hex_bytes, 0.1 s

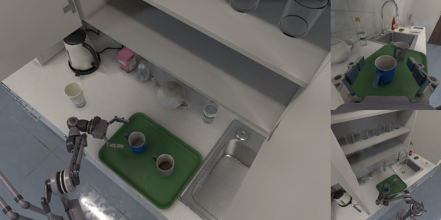R -171 1106 493, 98 15 -14, -14 0 -99, 106. Camera 1249, 0 87 49, 100 0 0

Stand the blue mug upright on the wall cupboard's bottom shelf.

7D180483D800800800000
